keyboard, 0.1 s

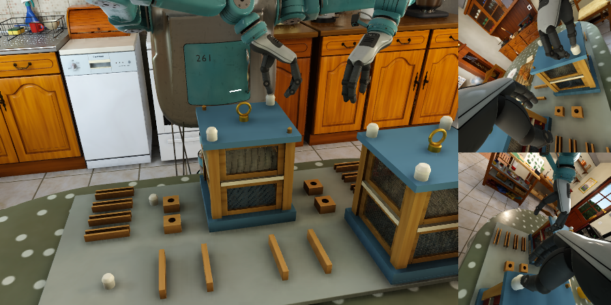R 116 306 880, 0 100 0, 94 0 -35, 30, tips 15 24 124, 21 69 125, 4 69 125. L 296 305 848, 0 100 0, 65 0 76, 60, tips 15 -9 125, 21 -84 126, 4 -84 125. Base. Camera 591, -1 48 88, 100 3 0

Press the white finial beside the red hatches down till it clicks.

R> a1 f4
